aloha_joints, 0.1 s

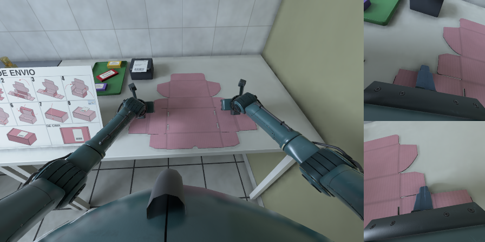R joints 40 24 -42 60 20 -42 29, 676 -264 837, 71 -2 -71, -1 -100 3, 0. L joints 41 7 -39 54 4 -45 37, 683 132 836, 72 -1 -70, 0 -100 2, 0. Torso joints 472. Base. Head -4 49. Camera 104 -4 1396, 65 -4 -76, -6 -100 0
[0.709, 0.122, -0.677, 0.938, 0.072, -0.785, 0.642, 0.00, 0.694, 0.418, -0.728, 1.042, 0.346, -0.735, 0.513, 0.00, 0.472, 0.000, 0.000, 0.000, -0.064, 0.860]

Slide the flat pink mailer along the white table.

[0.687, 0.134, -0.676, 0.979, 0.067, -0.803, 0.648, 0.00, 0.675, 0.430, -0.725, 1.073, 0.337, -0.748, 0.525, 0.00, 0.471, 0.000, 0.000, 0.000, -0.064, 0.858]
